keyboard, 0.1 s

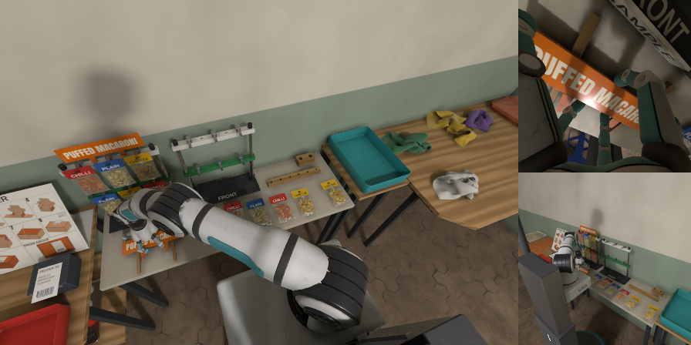R -460 983 387, 1 100 -1, 100 -1 3, 158, tips 0 -117 128, 35 -11 147, 68 94 130, -25 35 148, -40 -13 148. Base. Camera 1007, 0 79 61, 100 0 0

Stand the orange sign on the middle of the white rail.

> d1 r13 s1
